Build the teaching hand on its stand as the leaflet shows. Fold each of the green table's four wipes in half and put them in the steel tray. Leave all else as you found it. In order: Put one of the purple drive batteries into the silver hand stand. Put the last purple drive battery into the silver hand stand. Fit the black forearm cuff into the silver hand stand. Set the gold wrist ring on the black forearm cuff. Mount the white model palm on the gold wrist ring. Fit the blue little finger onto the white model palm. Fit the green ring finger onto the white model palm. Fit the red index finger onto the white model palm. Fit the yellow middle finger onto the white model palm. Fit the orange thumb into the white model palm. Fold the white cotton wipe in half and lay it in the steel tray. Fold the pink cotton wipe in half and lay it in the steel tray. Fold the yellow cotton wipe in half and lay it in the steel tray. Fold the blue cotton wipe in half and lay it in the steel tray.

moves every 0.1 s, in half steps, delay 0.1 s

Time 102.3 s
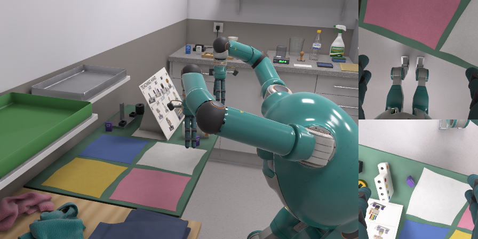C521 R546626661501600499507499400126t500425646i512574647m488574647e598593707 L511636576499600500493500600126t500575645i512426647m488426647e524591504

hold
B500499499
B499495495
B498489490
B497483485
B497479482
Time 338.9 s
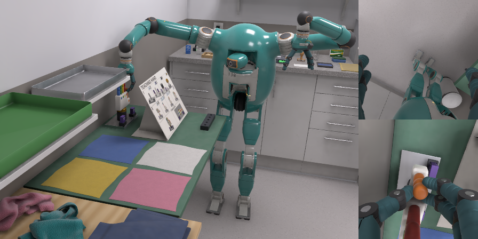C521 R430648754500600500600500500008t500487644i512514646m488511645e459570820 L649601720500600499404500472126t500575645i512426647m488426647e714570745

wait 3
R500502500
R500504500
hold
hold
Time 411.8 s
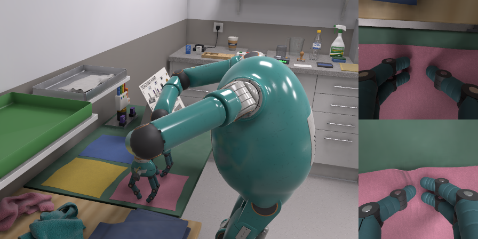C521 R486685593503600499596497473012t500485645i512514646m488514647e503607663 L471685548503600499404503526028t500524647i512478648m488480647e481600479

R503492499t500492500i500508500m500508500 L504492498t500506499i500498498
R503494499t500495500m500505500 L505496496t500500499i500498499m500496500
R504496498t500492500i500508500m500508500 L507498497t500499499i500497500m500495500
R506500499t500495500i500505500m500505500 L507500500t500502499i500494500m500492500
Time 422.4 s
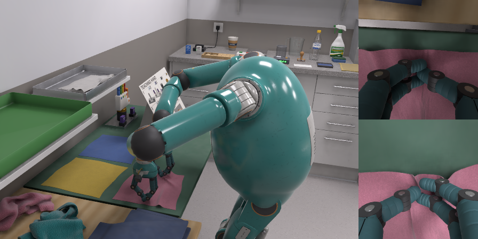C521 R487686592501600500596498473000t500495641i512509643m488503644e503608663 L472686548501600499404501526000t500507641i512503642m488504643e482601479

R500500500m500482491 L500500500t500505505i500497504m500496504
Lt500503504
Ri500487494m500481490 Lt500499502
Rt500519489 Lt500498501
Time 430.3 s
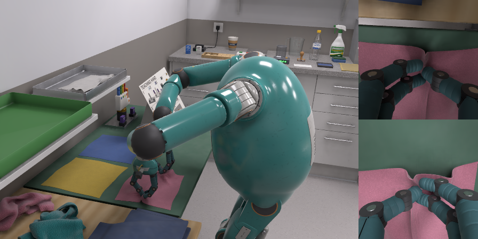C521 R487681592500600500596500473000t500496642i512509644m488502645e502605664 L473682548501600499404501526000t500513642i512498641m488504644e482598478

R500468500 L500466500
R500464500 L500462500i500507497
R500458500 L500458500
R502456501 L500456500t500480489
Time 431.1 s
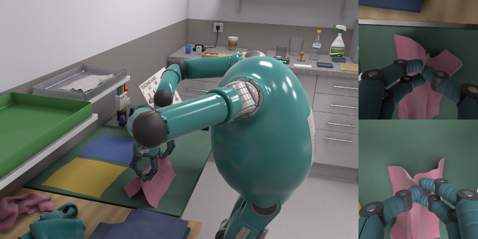C521 R487663592500600500596500474000t500496642i512509644m488502645e501594665 L473663548500600500404500527000t500513642i512498641m488504644e483587475

R500444500 L500444500
R500440500 L499442502501500503500e504462498
R499440504501500506500 L499442504501500506500
R500436512503500509500 L498438511502500508500
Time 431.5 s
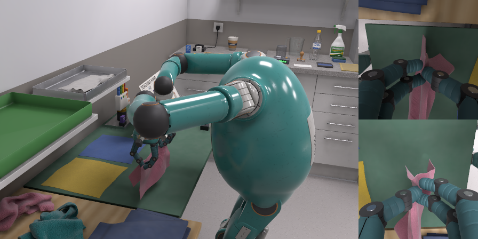C521 R487650592500600500596500473000t500496642i512509644m488502645e500587666 L473650548499600500404499527000t500513642i512498641m488504644e484580475

R496432521504502512500 L497434519502500511500
R494430527502502511500 L494430527502500511500
R491428535503500509500 L493428536502500511500
R490426541505500511500 L490426541504500512500
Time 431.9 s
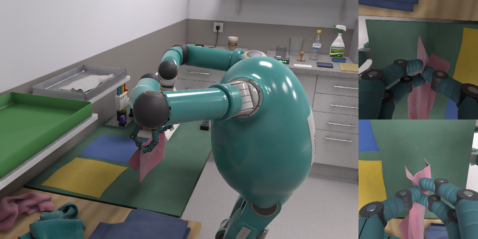C521 R486635597491600502596509473000t500496641i512509644m488502645e502576671 L472635553491600502404491527000t500513642i512498641m488504644e482575478

R489426543504500512500 L488426544504500512500
R488428544502500511500 L489428546503500509500
R488426544502500511500 L488428547502502511500e474468547
R488428544505502511500 L486428546504502512500
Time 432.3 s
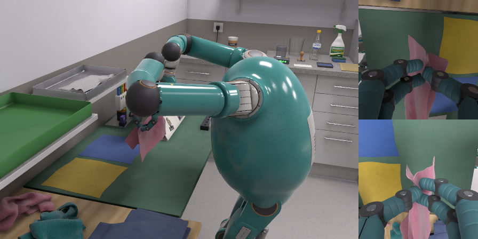C521 R483619607482598505595519473000t500497641i512509644m488502645e507566679 L470619563482598505405482527000t500513642i512498641m488504644e476569487

R486430543504502512500 L486430543504500512500
R484434540504500512500 L485434541504500512500
R481432540504500512500 L483434541504500512500i500508496
R479430543504500512500e532458524 L479432543504500512500
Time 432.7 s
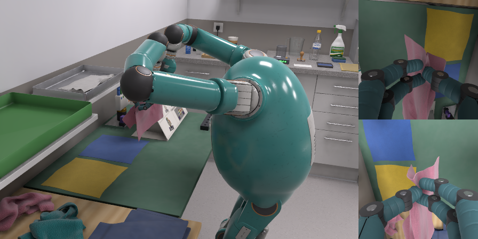C521 R479603616473596508592528474000t500497641i512509644m488502645e513558684 L466603572473596508408472527000t500513642i512498641m488504644e472563497

R476432544504500512500e541444525 L478432545504500512500
R473434545504500512500e541450522 L475434546503500514500e500452540
R470436545504500512500 L471438543503500514500e504450538
R470438542506500513500 L470438542504500512500e501464539
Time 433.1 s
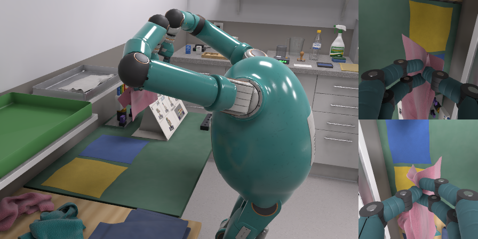C521 R473588626465593510589537475000t500497641i512509644m488502645e521549689 L461588582464593510411463526000t500513642i512498641m488504644e471554506

R465446542506502513500 L468448541504500512500e501470539
R466450537504500512500 L466450537504500512500e510460528
R463456535502500508500 L463454535503500509500e507468529
R460460531 L459460533501500506500e501482532
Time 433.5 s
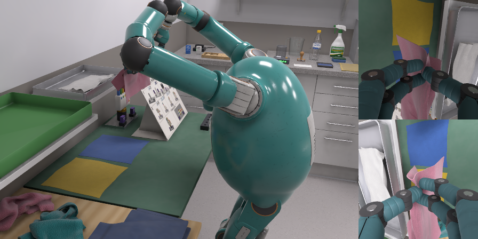C521 R466577635456589513586545476000t500497641i512509644m488502645e524546691 L454576591457589512414455525000t500513642i512498641m488504644e472547514

R453464529501500503500 L453466529
R449468526 L449468526
R451474523 L450474522
R456478519 L455478518
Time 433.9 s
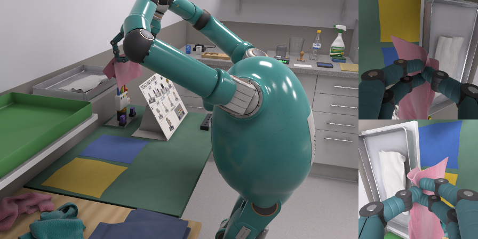C521 R455569641455589513585546476000t500497641i512509644m488502645e523545689 L443569597456589512415454525000t500513642i512498641m488504644e472545521

R465486513 L465486513
R476492508 L476492508
R488496504 L487496506
hold
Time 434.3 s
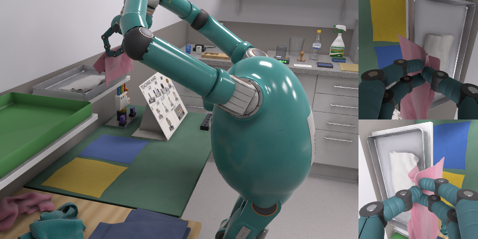C521 R449566643455588513585547476000t500497641i512509644m488502645e521545686 L436566600456589512415454525000t500513642i512498641m488504644e471544525

hold
hold
hold
hold
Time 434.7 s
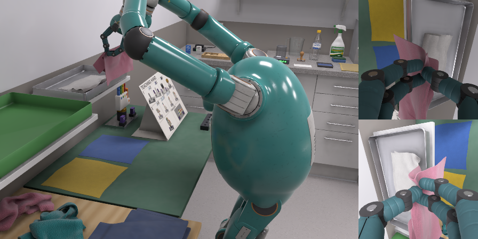C521 R449566643455588513585547476000t500497641i512509644m488502645e521545686 L436566600455589513415454525000t500513642i512498641m488504644e471544525

hold
hold
hold
hold
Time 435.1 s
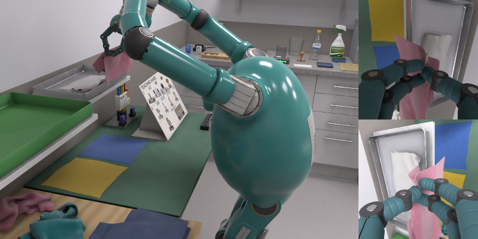C521 R449566643455588513585547476000t500497641i512509644m488502645e521545686 L436566600455589513415454525000t500513642i512498641m488504644e471545525

hold
hold
hold
hold
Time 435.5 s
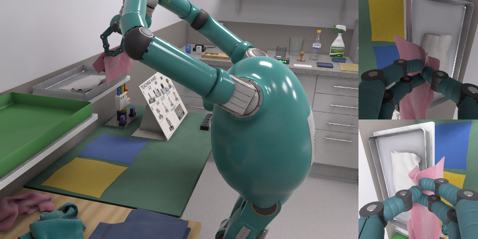C521 R449566644455588513585547476000t500497641i512509644m488502645e521545686 L436566600455589513415454525000t500513642i512498641m488504644e471545525

hold
hold
R507504497 L507504497
R516510494499500497500 L518508495
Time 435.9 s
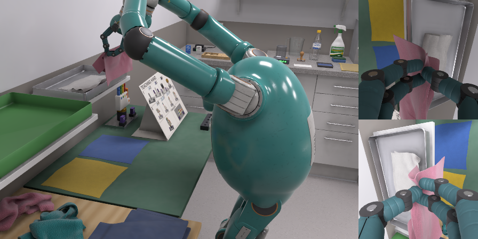C521 R449566643455588513585547476000t500497641i512509644m488502645e522545687 L436566600455589513415454525000t500513642i512498641m488504644e471545524

R525516490 L527514491501500498500
R533522490499500497500 L533520490499500497500
R533528490499502494500 L534526489499500494500
R529530493 L530530491499500494500
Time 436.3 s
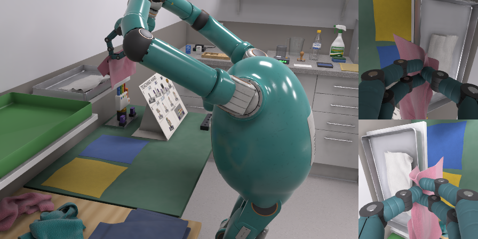C521 R455570642457589513586545476000t500497641i512509644m488502645e523546689 L443570598456589512414455525000t500513642i512498641m488504644e471546521

R519534493498500496500 L520534494
R509538497498500496500 L511536498499500497500
R500542500 L500540500
R494544501 L494544501
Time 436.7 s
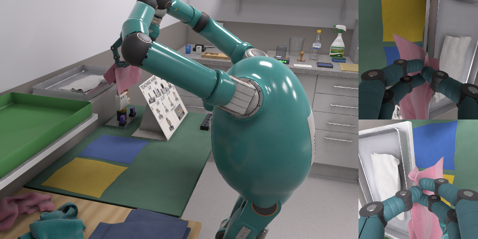C521 R458578640459591512587542475000t500497641i512509644m488502645e523550692 L446577597459590512413457525000t500513642i512498641m488504644e470549519

R491538503 L492538502
R488528504 L491530503
R482518505502498501500 L482518505502500501500
R474510507502500504500 L473510509501500503500
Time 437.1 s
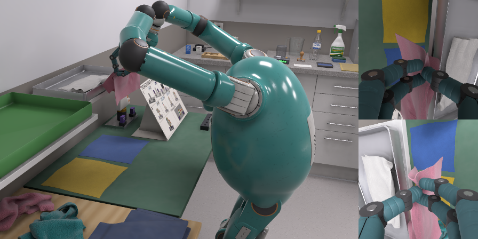C521 R456585641459591512587542475000t500497641i512509644m488502645e522553693 L444585597459590512413457525000t500513642i512498641m488504644e468553518

R462506511501500506500 L462506511501500506500
R455506514501500506500 L455506514
R452504514 L452504514502500504500
R452502514501500506500 L452502514501500506500
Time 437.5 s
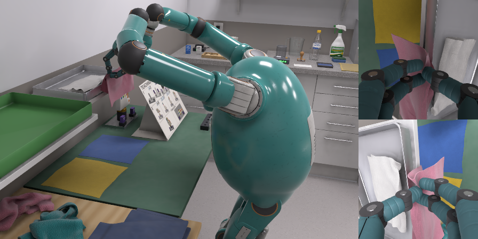C521 R448587644456589513586545475000t500497641i512509644m488502645e519555691 L436586600456589513414454524000t500513642i512498641m488504644e467555521

R452500514 L453502513501500506500
R455502514502500504500 L453502513501500506500
R455502514502500504500 L453502513
R452502514501500506500 L452502514502500504500t500480490
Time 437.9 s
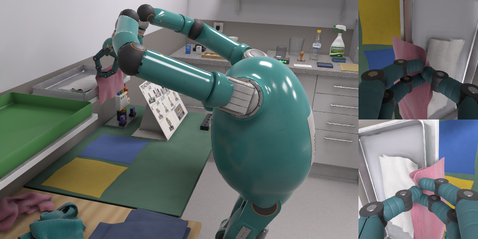C521 R437587646454588514584548476000t500497641i512509644m488502645e516556688 L425586603453587513416451524000t500513642i512498641m488504644e466556525

R453500513501500506500 L452502514502500504500
R455502514 L455502514501500506500
R458502513501500506500 L458502513501500506500
R459502511501500506500 L459502511501500506500t500480489
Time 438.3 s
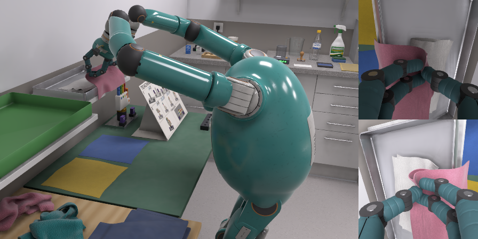C521 R427588650451586514583551476000t500497641i512509644m488502645e513558684 L415587606451586514417449523000t500513642i512498642m488503645e466558530

R461504512501500506500 L459504511501500506500
R462506511501500506500 L461504512503500507500
R463508512501500506500 L465506510503500507500
R465506510503500507500 L465508510501500506500
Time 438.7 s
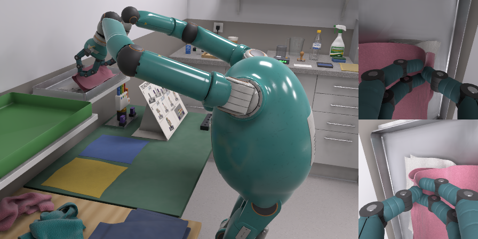C521 R418589652448584515581554476000t500497641i512509644m488502645e510559680 L406588608447584515419445523000t500512642i512498642m488503645e465559534

R466508509i500485493 L466510509501500506500
R467510510501500506500 L467510510
R468510508501500506500 L468510508502500504500
R473512509502500504500 L472512510502500504500
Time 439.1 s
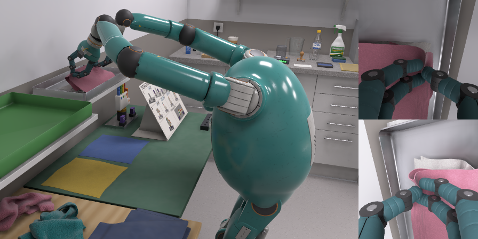C521 R411591654445582516579557477000t500497641i512509644m488502645e508561677 L399590610445582516421443522000t500512642i512498642m488503645e465561538

R474514507 L474514507502500504500
R476514508501500503500 L476516508
R477516506501500506500 L477516506499500504500
R478516507 L477514506499500504500
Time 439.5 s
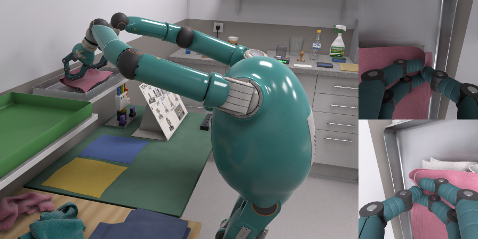C521 R405593656443581516578559478000t500497641i512509644m488502645e506563673 L393593612443581517422441522000t500512642i512498642m488503645e464564541

R480516506501500503500 L481516507501500503500
R482516505 L482516505501500503500
R485514505501500503500 L484516502501500503500
R488512504 L488512504
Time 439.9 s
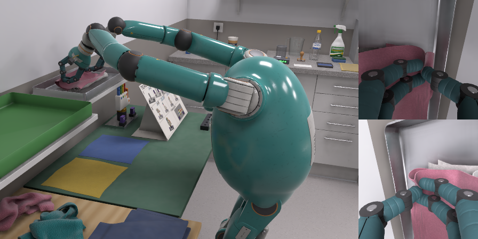C521 R401597657442580517576561478000t500497641i512509644m488502645e504566671 L389596613441579517424439522000t500512642i512498642m488503645e464566543

R492510502 L492508502502500501500
R494506501 L496506502
L497504501
hold
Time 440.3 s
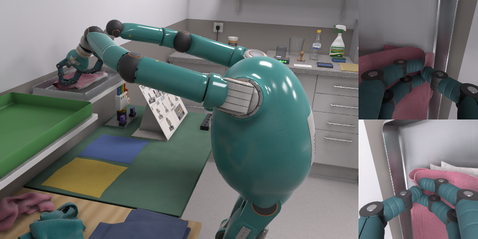C521 R399599657441579517576561478000t500497641i512509644m488502645e503567670 L387598614441579517424438521000t500512642i512498642m488503645e464567544

R500500500
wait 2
R503498499 L503496499
R506494499 L506492499
R508490498 L508488498
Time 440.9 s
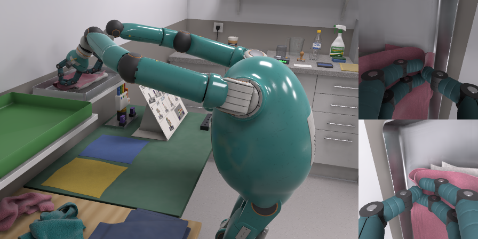C521 R399599657441579517576561478000t500497641i512509644m488502645e504566671 L387598614441579517424438521000t500512642i512498642m488503645e464566543

R511486498 L511486498
R515482495 L515480495
R518478495 L518478495
R519476496 L519476493498500499500
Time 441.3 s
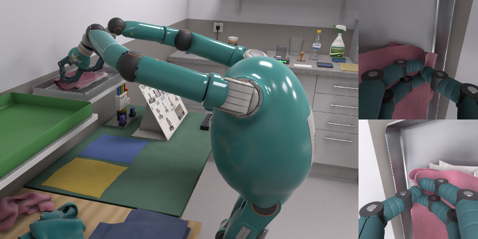C521 R402595657441579517576561478000t500497641i512509644m488502645e505564673 L390594613441579517424438521000t500512642i512498642m488503645e464564541

R519476496 L520476494
R520476494 L522474495
R523474494 L520474494
R524472492 L522472493
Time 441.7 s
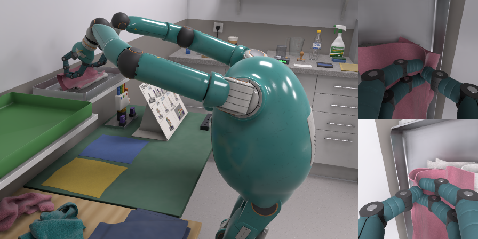C521 R406590656441579517576561478000t500497641i512509644m488502645e508561676 L395589612441579517424439522000t500512642i512498642m488503645e465561539

R523470494 L523472494
R523472494 L524470492e507476486
R523470494 L523470494
R523468494 L523468494
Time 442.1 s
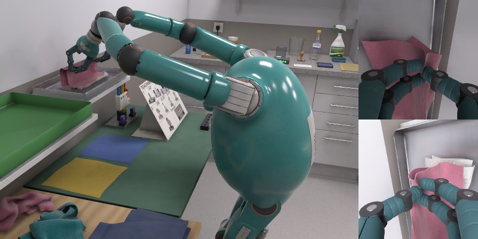C521 R412584654441579517576561478000t500497641i512509644m488502645e510557678 L400582610441579517424438522000t500512642i512498642m488503645e466556536

R524468492 L523468494
R523466494 L522464493
R520464494 L522466493
R518464495502500501500 L518464495499500502500
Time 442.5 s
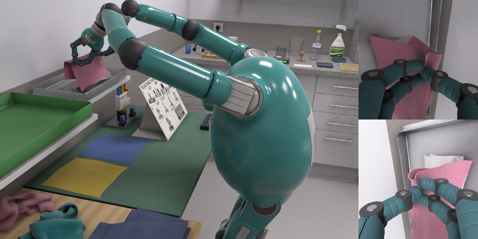C521 R417576653441579517576561478000t500497641i512509644m488502645e512553680 L405575609441579517424439522000t500512642i512498642m488503645e467553534

R515462495501500503500 L514460497
R512458496501500503500 L511458498501500503500
R509456497501500503500 L509458497
R508460498501500503500 L507460497501500503500
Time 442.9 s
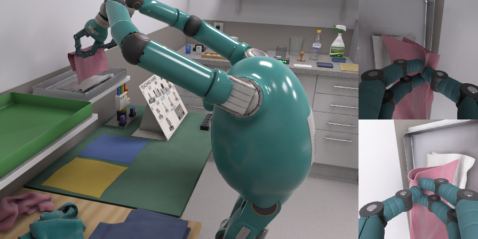C521 R420567652440578517575563479000t500497641i512509644m488502645e514549679 L408566608440578517425437522000t500512642i512498642m488503645e469548534

R506466499 L506464499501500503500
R503474499501502503500 L503474499501500503500
R501482498 L500482500
R500490500 L500490500
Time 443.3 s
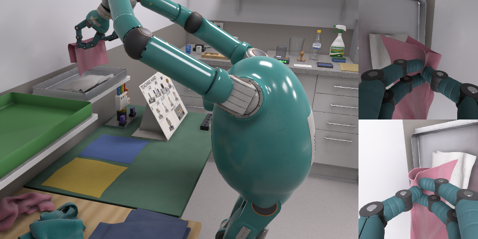C521 R421560651438576518573564478000t500497641i512509644m488502645e514546677 L409560608438577517426436522000t500512642i512498642m488503645e470546535

hold
hold
hold
hold
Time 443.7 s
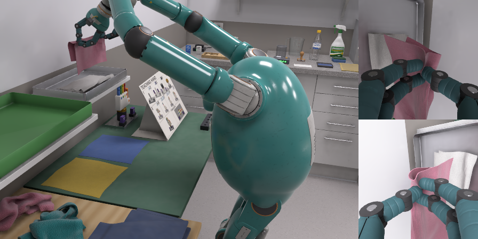C521 R421560651438576518573564478000t500497641i512509644m488502645e515546677 L409559608438577517426436522000t500512642i512498642m488503645e471546535

hold
hold
hold
hold
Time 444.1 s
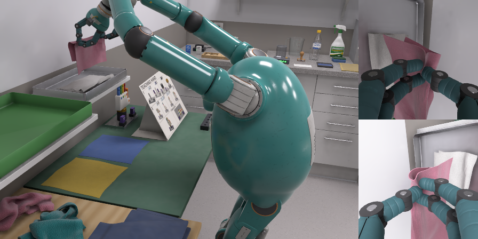C521 R421560651438576518573564478000t500497641i512509644m488502645e515546677 L409559608438577517426436522000t500512642i512498642m488503645e471546535

hold
hold
hold
hold
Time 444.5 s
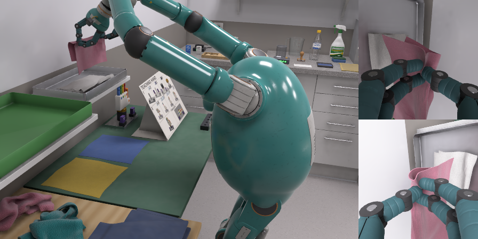C521 R421560651438576518573564478000t500497641i512509644m488502645e515546677 L409559608438577517426436522000t500512642i512498642m488503645e471546535

hold
R492500502 L492500502502500501500
R482500505501498503500 L481500504501500503500
R471502507502498504500 L468502508501500506500
R462504511501500506500 L461504512503500507500
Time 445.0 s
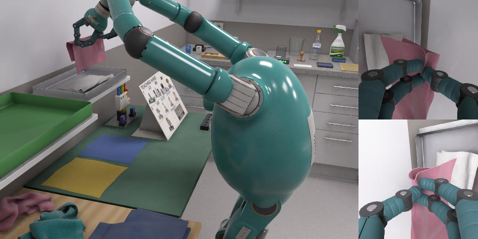C521 R417560652437575518573566480000t500497641i512509644m488502645e513547675 L405559609437575518428434521000t500512642i512498642m488503645e470546537

R456506512503500507500 L456506512503500507500
R455508511503500507500 L455508511503500507500
R459508511502500508500t500518489m500488493 L457510510502500508500
R463510509502500508500 L462512511502500508500
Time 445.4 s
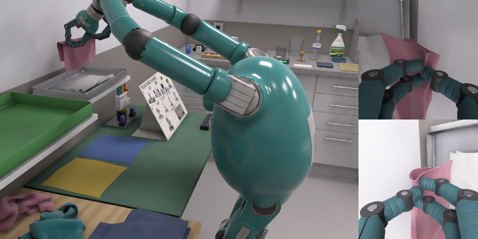C521 R408561655433572519569569480000t500498641i512510644m488493641e510549671 L395560611433572519431430520000t500512642i512498642m488503645e470549541

R467514510503500507500 L466514511503500507500
R468520508501500506500i500484493 L467520510502500504500
R470524509502500504500m500490494 L471524507502500504500
R473528509502500504500 L474526507501500506500
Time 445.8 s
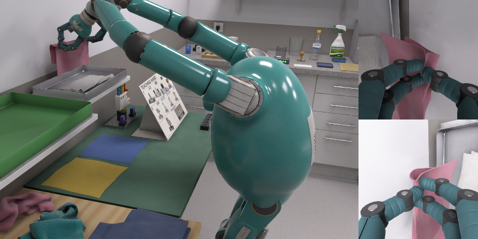C521 R400565657431569520567572481000t500498641i512510644m488493641e507552667 L388565613431569520434428519000t500512642i512498642m488503645e469552545

R480528506501500506500 L481528507501500506500
R486528503t500518489 L487530506
R493526503 L494526501
R498524499i500483493 L500524500
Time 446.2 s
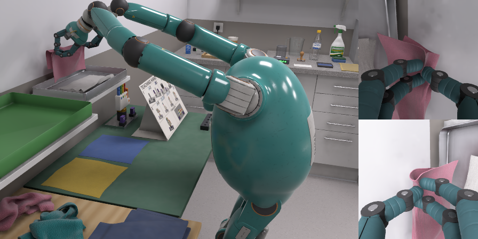C521 R397572658429567520565574482000t500498641i512510644m488493641e506556668 L385571614429567521435426519000t500512642i512498642m488503645e467555545

R503522499499500497500m500489494 L501522498499500497500
R503524499499500494500t500518488 L503524499499500494500
R504524501499500494500t500519488 L506524499499500494500
R506524499497500493500m500489493 L508524498497500493500
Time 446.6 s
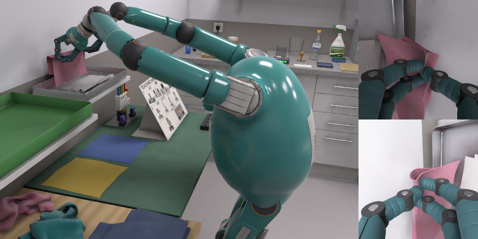C521 R398577658431570520567572481000t500498641i512510644m488493642e506558670 L386576614431569520433428519000t500512642i512498642m488503645e467557544

R511522498497500491500 L509522497497500491500
R515524495498500489500i500482492 L514522497498500489500
R518524495498500489500 L518524495498500489500
R520524494496500488500 L520524494498500489500
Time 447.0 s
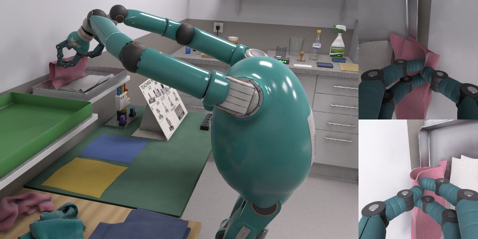C521 R401582657436575519572566480000t500498642i512510644m488493642e506559670 L389581613436575519428434520000t500512642i512498642m488503645e466559543

R520522494496500488500 L520522494496500488500
R520522494496500488500 L522522493496500488500
R522520493496500488500 L522520493496500488500
R522520493495500485500 L522520493495500485500
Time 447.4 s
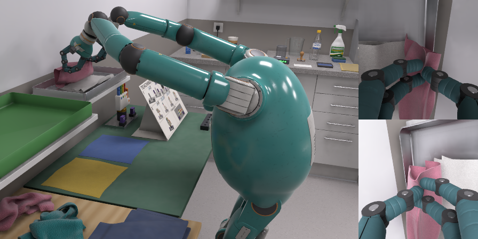C521 R406587656444581516578559478000t500498642i512510644m488493642e506560672 L393586612443581516423441522000t500512642i512498642m488503645e466560542

R522520493495500485500 L523518494495500485500
R523520494495500485500 L523520494495500485500
R525518495495500482500 L523518494495500482500
R523518494495500482500 L523518494494500480500
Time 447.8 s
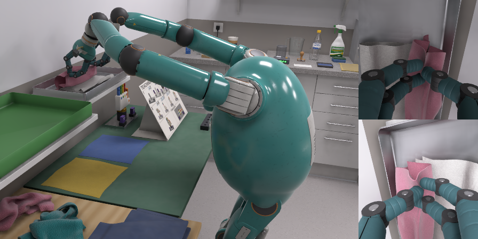C521 R411591654454588513584548476000t500498642i512510644m488493642e506560672 L399590610453587514416451524000t500512642i512498642m488503645e466560542

R523518491493500481500 L523518494494500480500
R523518494494500480500 L523516494495500482500
R523516494495500482500 L523516494497500483500
R522514493495500485500 L522514493495500485500
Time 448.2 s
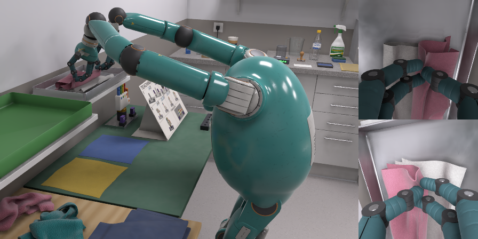C521 R416595652466594509590535474000t500498642i512510644m488493642e505561669 L404594609466593510410464526000t500512642i512498642m488503645e466561544

R518512495497500486500 L518512495496500488500
R514510497498500489500 L514508497496500488500
R511508498498500492500 L511508495497500491500
R507506497499500494500 L508504498499500494500
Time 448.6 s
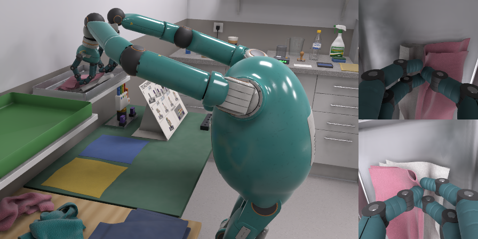C521 R420597652474596507593527474000t500498642i512510644m488493642e504562668 L408596608474596508408473527000t500512642i512498642m488503645e466561546

R504502498
hold
hold
hold
R503502499 L503502499
